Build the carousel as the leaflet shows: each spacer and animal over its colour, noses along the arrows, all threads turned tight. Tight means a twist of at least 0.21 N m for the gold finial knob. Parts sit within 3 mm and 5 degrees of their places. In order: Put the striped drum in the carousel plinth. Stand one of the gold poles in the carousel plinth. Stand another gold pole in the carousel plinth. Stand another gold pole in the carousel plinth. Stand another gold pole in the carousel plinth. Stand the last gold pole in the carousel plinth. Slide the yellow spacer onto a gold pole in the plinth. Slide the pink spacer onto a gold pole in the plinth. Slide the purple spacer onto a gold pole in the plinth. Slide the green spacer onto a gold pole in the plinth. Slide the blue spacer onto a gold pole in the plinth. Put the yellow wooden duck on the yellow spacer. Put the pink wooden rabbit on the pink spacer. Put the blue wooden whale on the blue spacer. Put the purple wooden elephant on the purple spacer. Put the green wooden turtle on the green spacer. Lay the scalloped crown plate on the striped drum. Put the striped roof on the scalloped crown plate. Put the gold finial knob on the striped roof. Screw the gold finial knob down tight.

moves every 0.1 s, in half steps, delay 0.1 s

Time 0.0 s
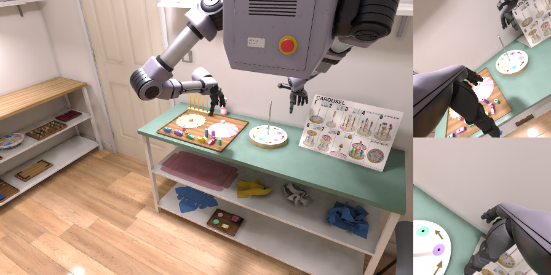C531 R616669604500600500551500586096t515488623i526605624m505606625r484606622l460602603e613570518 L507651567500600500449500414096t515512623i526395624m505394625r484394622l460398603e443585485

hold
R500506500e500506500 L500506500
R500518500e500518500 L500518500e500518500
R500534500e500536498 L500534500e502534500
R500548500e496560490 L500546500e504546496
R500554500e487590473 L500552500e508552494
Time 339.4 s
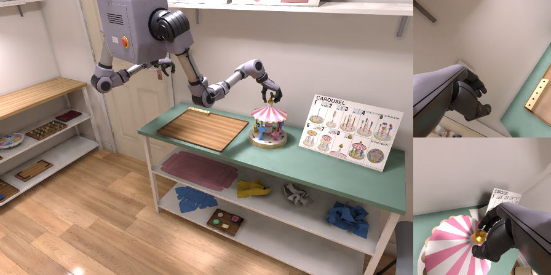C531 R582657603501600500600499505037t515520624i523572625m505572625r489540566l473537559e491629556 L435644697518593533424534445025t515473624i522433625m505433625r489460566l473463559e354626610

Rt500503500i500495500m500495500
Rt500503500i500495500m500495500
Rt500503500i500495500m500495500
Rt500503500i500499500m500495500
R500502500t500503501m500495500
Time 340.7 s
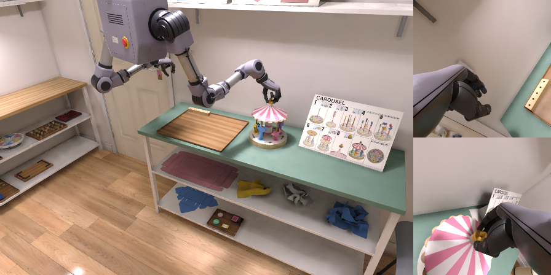C531 R582657602501600500600499505019t515530624i522565625m505562625r489541563l473538557e491629556 L435644697518593533424534445025t515473624i522433625m505433625r489460566l473463559e354626610

R500502500i499488497r500500497l500500498
R500504500l500500498
R500506500500502502500i499488496r500500497l500500498
R500508502500514502500t503527489i499487495m500487494l500501498
R500508502500526500500t504530488i499485495m500486494r500501497l500501498
R498508502500530500500t505533486i499485495m500485493l500501498
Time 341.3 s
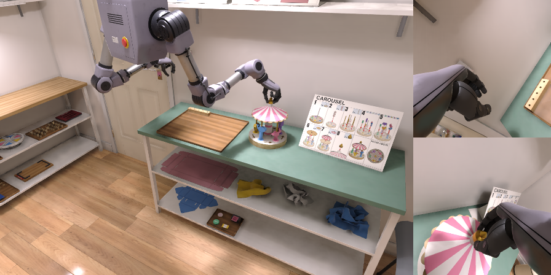C531 R582658603500600500600500501019t514530624i522564625m505562625r489541559l473538554e491628558 L435644696518593533424534445025t515473624i522433625m505433625r489460566l473463559e354626610

R498506502500530500500r500501498l500501498
R500506502500520500500r500501499
Rt509532486r500501499l500501499
hold
hold
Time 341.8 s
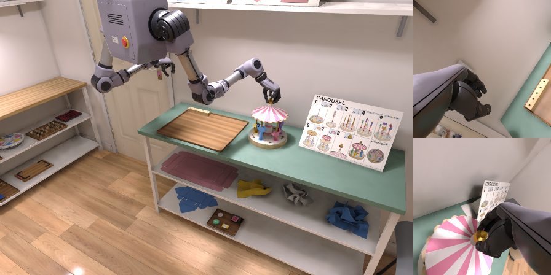C531 R582658603501600500598499481018t511530624i522563625m505562625r488542556l472539551e491627562 L435645697518593533424534445025t515473624i522433625m505433625r489460566l473463559e354626610

R500508500500520502500
R500508500500540502500
R500508500500546500500t511532486l500501500
R500506500500544500500
R500506500500530500500t514532486
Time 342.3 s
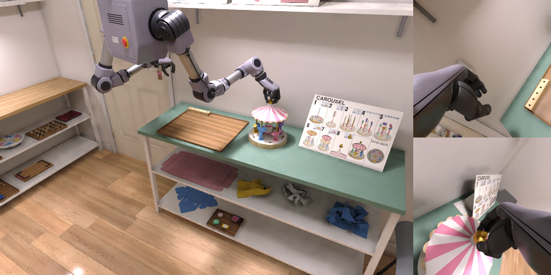C531 R582658603500600500592500460017t509531623i522563624m505562625r488542556l472540551e493626567 L435644697518593533424535445025t515473624i522433625m505433625r489460566l473463559e354626610

hold
Rt517532486m500484492
hold
R500506502
Rt518533486
R500506502500504500500
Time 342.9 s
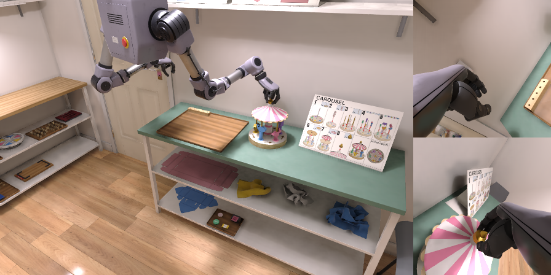C531 R582658602500600500586499449017t509531623i522563625m505562624r488542556l472541551e494624569 L435645696518593533424534445025t515473624i522433625m505433625r489460566l473463559e354626610

R502506504500514500500
R504506506500526500500i498484494m500488494
R504506506500532500500t514531486i498482494m500493497
R504506500500532500500t508525488i498480493m500500501
R504506498500520500500
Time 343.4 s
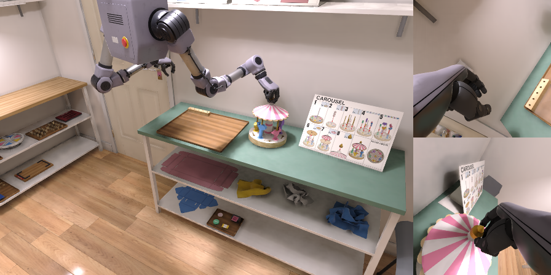C531 R582658603500600500576500435007t518536623i522567625m505548619r488542556l472541551e496622573 L435644697518593533424534445025t515473624i522433625m505433625r489460566l473463559e354626610

hold
Rt506523490i498479493
hold
hold
Rt503512496i499490497
Rt500501500i500501500
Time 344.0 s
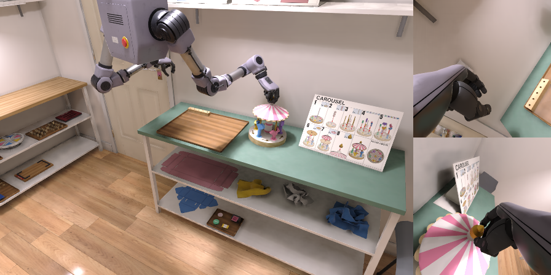C531 R582658603500600500572500431007t519536623i522566625m505549619r488542556l472541551e497621574 L435644697518593533424534445025t515473624i522433625m505433625r489460566l473463559e354626610

Rt500500499m500501500
Rt501501499i500502500
R504500498i500502500m500502500
Rt502504499i500502500m500502500
Rt502501499i500505500m500506501
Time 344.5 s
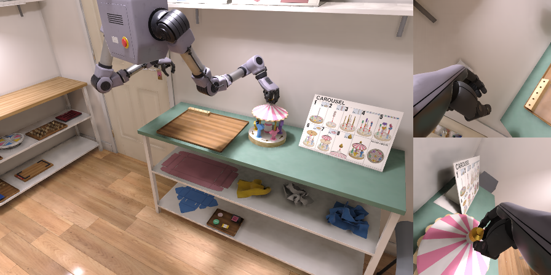C531 R582659603500600500572500431016t517528624i522568625m505550619r488542556l472541551e497621574 L435644697518593533424534445025t515473624i522433625m505433625r489460566l473463559e354626610

Rt501496500i501508500m500516504r500498505l500498504
Rt500492500i501511500m500521505r500497506l500499504
Rt499492500m500519504r500498508l500499504
Rt499493500i500504500l500499504
Rt499495500i500500501m500505501r500500504l500499504
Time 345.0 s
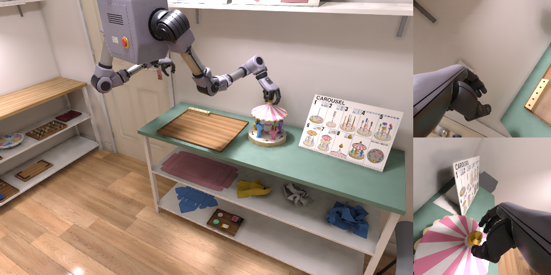C531 R582659603500600500572500430044t516518624i523579625m505572624r489540563l473539555e497621574 L435644697518593533424534445025t515473624i522433625m505433625r489460566l473463559e354626610

Rt499499500i500498500m500502501l500499503
Rt499502501i500497500l500499502
R498498500500476500500m500501500
R498492498500432500500t500502500
R496492494500402500500
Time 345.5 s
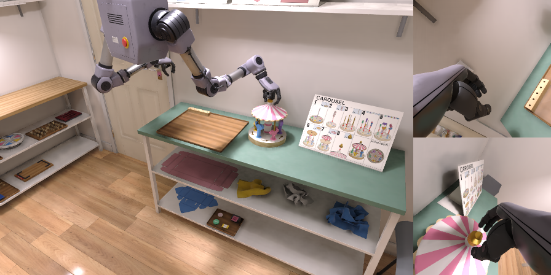C531 R582658603500600500581500442045t515517625i523577625m505576625r489540566l473537559e496622573 L435644697518593533424535445025t515473624i522433625m505433625r489460566l473463559e354626610

R498496496500394500500
R500498500500414500500
R500498500502458500500
R500498500502488500500
hold
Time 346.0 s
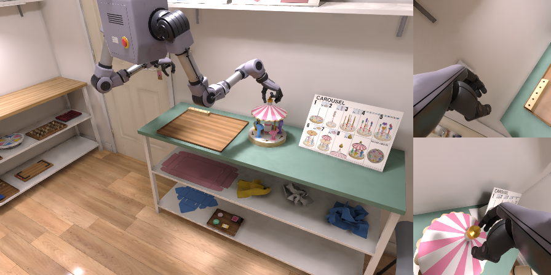C531 R582657603500600500600500505044t515517624i523577625m505576625r489540566l473537559e492628557 L435644697518593533424534445025t515473624i522433625m505433625r489460566l473463559e354626610

hold
R500502510500498500500
R501502520500496500500
R501500522500488500500
R501498518500478500500
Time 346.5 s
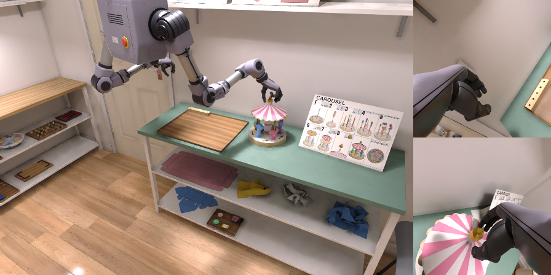C531 R582657605500600500600500508044t515517624i523577625m505576625r489540566l473537559e492628558 L435644697518593533424534445025t515473624i522433625m505433625r489460566l473463559e354626610

R502500510500460500500
R502500502500444500500
R500500498500438500500
R500498498502440500500
R500500500502462500500
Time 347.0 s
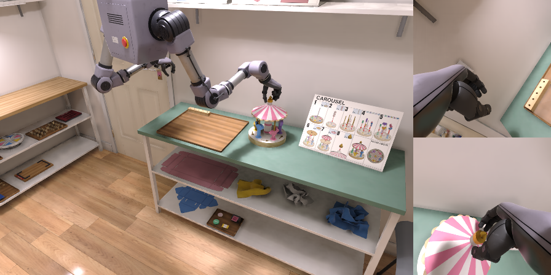C531 R582657607500600499586500550044t515517624i523577625m505576625r489540566l473537559e495628552 L435644696518593533424534445025t515473624i522433625m505433625r489460566l473463559e354626610

hold
hold
hold
hold
R500500498t500501500i500498500m500499500
Rt500504500i500495500m500495500
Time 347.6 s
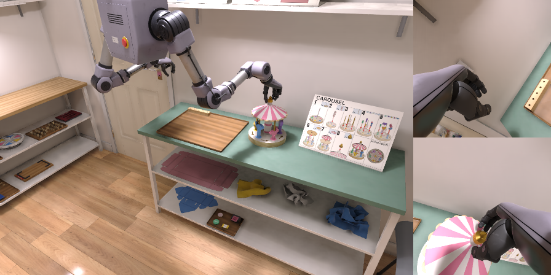C531 R582657607501600500580500560044t515517624i523577625m505576625r489540566l473537559e498627548 L435644697518593533424534445025t515473624i522433625m505433625r489460566l473463559e354626610

hold
Rt500504500i500495500m500496500
Rt500504500i500495500m500496500
Ri500495500m500496500
Rt500503500i500495500m500496500
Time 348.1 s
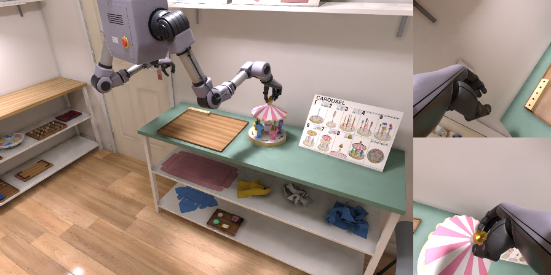C531 R582657607501600500580500560034t515522624i523570625m505571625r489540566l473537559e498627547 L435644697518593533424534445025t515473624i522433625m505433625r489460566l473463559e354626610

Rt500504500i500495500m500496500
Ri499495500m500496500
Rt500504500i500500499m500496500
R498500500t500504500i500500499m500496500
Rt500501500m500495500
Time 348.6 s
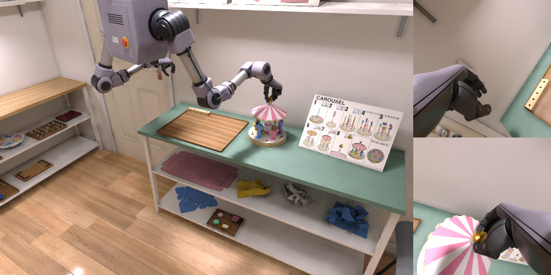C531 R582657607501600500580500560024t515527624i522566625m505564625r489540566l473537559e498627547 L435644697518593533424534445025t515473624i522433625m505433625r489460566l473463559e354626610

Rt500505499i499494499m500497499
Rt502518494i499488497m500492496r500501498l500500498
Rt503528489i499483495m500487493r500500497
Rt504531487i499482494m500485492l500500497
Rt502523492i499486496m500489495r500500497
R500502500t502520493i499487496m500490495r500500497l500500498
Rl500500498
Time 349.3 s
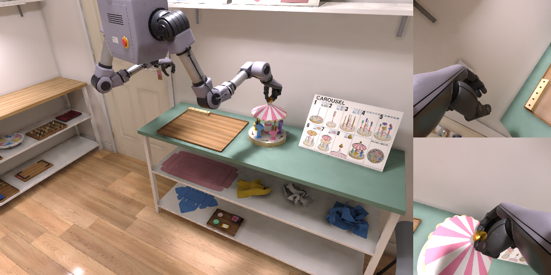C531 R582657607501600500580499560019t515530624i522565625m505563625r489540562l473537556e498627547 L435644697518593533424534445025t515473624i522433625m505433625r489460566l473463559e354626610

R500506500m500490496r500500497l500500498
Rl500500498
R498506500500508502500t503523492r500501497l500501498
R498506500500518502500t503526490i499486495m500489495l500501498
R498506500500522500500t504529489i499484495m500487494r500501498l500501498
R498506500498522500500t505530488r500501499
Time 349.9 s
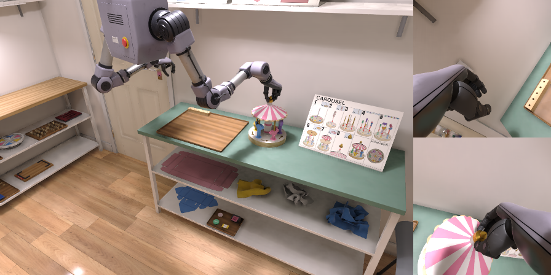C531 R582658607500600500585500553019t514529624i522564625m505562624r488541557l473538553e497628549 L435644697518593533424534445025t515473624i522433625m505433625r489460566l473463559e354626610

R498506500498514500500i499484495r500501499l500501499
Rr500501499
R498506500500502502500
hold
Rt508530487r500501500l500501499
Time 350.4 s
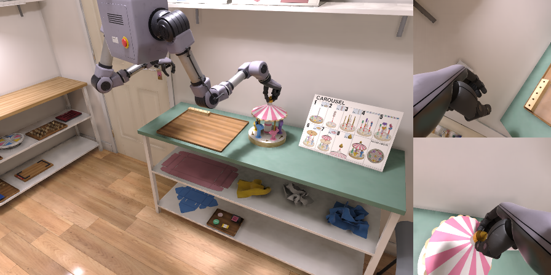C531 R582658607500600500589500545018t512530623i522563625m505562624r488542556l472539551e495628551 L435644697518593533424534445025t515473624i522433625m505433625r489460566l473463559e354626610

hold
R498506500500502500500
R500506500500510500500
R500508502500516500500
R500506502498520500500
R500506502498520502500t510530488m500487494
R500506500500514502500
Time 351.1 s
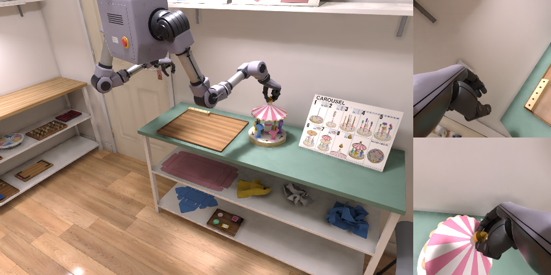C531 R582658607501600500593499536018t511530623i522563625m505562624r488543556l472540550e494628554 L435645696518593533424534445025t515473624i522433625m505433625r489460566l473463559e354626610

hold
hold
R498506502500508500500t512531487
R498506502500516500500
R498506502500520500500
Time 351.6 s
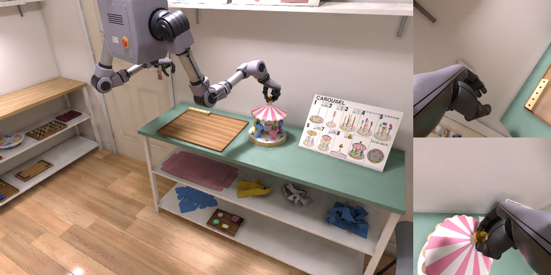C531 R582658607500600500596500529018t511530623i522563625m505561624r488543556l472540550e493628555 L435645696518593533424534445025t515473624i522433625m505433625r489460566l473463559e354626610

R498506502500520500500
hold
Rt514531487
hold
hold
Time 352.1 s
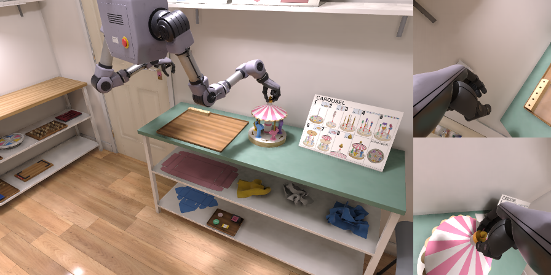C531 R582658607500600500598500519017t511530623i522563625m505561624r488543556l472540550e492628558 L435645696518593533424534445025t515473624i522433625m505433625r489460566l473463559e354626610

R500506502500510500500
R500506502500516500500t516531487i499484494
R498506502500516500500
R498506502500514500500
R498506504500510500500
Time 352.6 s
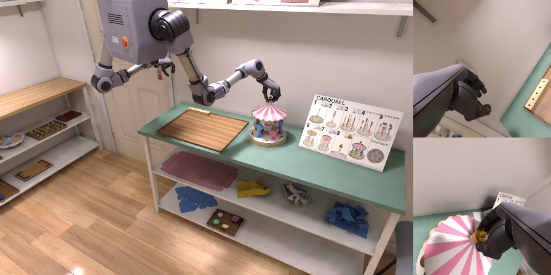C531 R582658607501600499599499511018t511530623i522563625m505561624r488543556l472540550e492628559 L435645696518593533424534445025t515473624i522433625m505433625r489460566l473463559e354626610

hold
Rt517532487
hold
hold
Rt514532486m500493497
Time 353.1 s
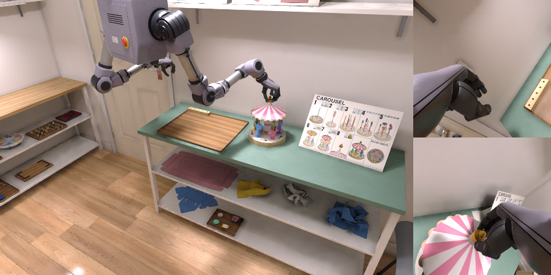C531 R582658607501600499600499508017t514529624i522564625m505557623r488543556l472540550e492628560 L435645696518593533424534445025t515473624i522433625m505433625r489460566l473463559e354626610

Ri498481493m500497499
Rt507529487i498478492m500503502
R500508506t506525489i498478492m500498499
Rt505524490i498479493
Rt505522492i498482494m500498499
Rt505520493i498483495m500502501
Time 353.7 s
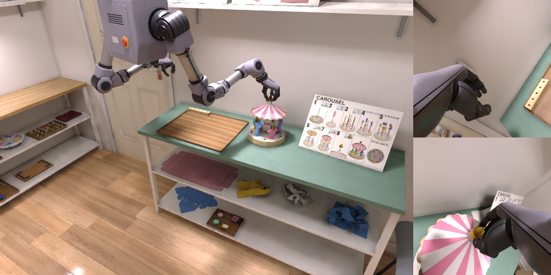C531 R582658606501600499600499508011t520533623i522566626m505551620r488543556l472540550e492628560 L435645696518593533424534445025t515473624i522433625m505433625r489460566l473463559e354626610

Rt504515495i499486496m500505502
Rt504511497i499489497m500505502
Rt502505499i499495499m500501501
Rt501500500i500501500m500497499
Rt501501499i500502500m500497498
hold
